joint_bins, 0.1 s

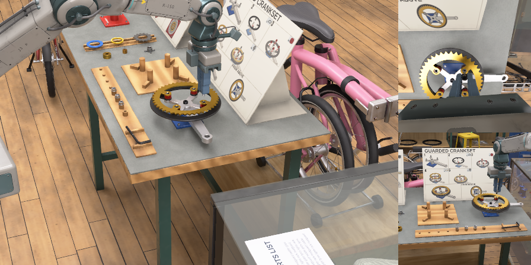R joints 25 50 29 65 -24 70 -173, 695 -106 117, 1 0 -100, -6 -100 0, 12. Torso joints 520. Base. Camera -69 -1473 985, 40 74 -54, 88 -47 1

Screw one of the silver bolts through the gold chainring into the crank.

128 129 128 128 128 127 128 0 128 128 128 128
